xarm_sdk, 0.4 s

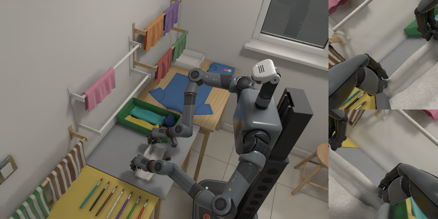R 578 -18 68, 33 -5 -94, 93 -14 33, 0, tips 17 42 122, 24 58 125, 6 56 125, -13 51 121. L 629 166 67, 30 -15 -94, -85 41 -33, 0, tips 17 -43 121, 25 -59 125, 6 -57 124, -13 -52 121. Base. Camera 465 1039 1346, 4 -73 -68, -99 -12 7
right.set_servo_cartesian([578.5, -17.7, 67.7, 160.4, 0.0, 81.3])
right.set_gripper_position(0)
right.move_thumb(17.1, 41.6, 122.1)
right.move_index(24.5, 57.8, 125.0)
right.move_middle(5.6, 56.0, 124.6)
right.move_ring(-12.9, 50.7, 121.3)
left.set_servo_cartesian([628.6, 166.3, 66.9, -160.4, -0.5, -115.8])
left.set_gripper_position(0)
left.move_thumb(16.8, -42.9, 121.5)
left.move_index(24.5, -58.5, 124.6)
left.move_middle(5.6, -56.6, 124.3)
left.move_ring(-13.0, -52.0, 121.0)
base.move(0.0, 0.0, 0.0)

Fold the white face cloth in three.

right.set_servo_cartesian([556.4, -11.2, 63.1, 151.9, 0.2, 81.3])
right.move_thumb(21.2, 69.6, 107.9)
right.move_index(22.5, 37.9, 116.3)
right.move_middle(5.6, 45.6, 119.6)
right.move_ring(-12.9, 49.7, 121.3)
left.set_servo_cartesian([607.9, 173.5, 62.6, -151.5, -0.6, -115.7])
left.move_thumb(20.8, -68.7, 108.5)
left.move_index(23.0, -39.8, 116.7)
left.move_middle(5.6, -47.2, 119.9)
left.move_ring(-13.1, -51.5, 121.0)
base.move(0.0, 0.1, 0.0)
